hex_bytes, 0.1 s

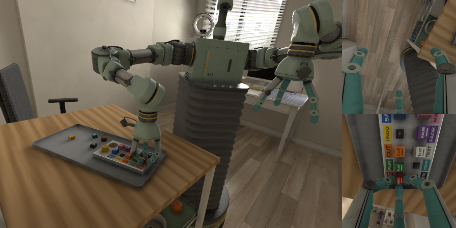R -52 375 528, 0 100 0, 78 0 62, 16, tips 0 -17 147, 16 9 147, -11 6 145. L 347 144 507, 0 100 0, -99 0 -15, 142, tips 0 82 147, 71 -41 147, -71 -41 147. Base. Camera 419, 3 35 93, 100 -10 0

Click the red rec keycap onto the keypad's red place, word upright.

800800800800800800DFF8007EC80181580F8027F3807800800800800800800800000800800800800800800800800800800800800
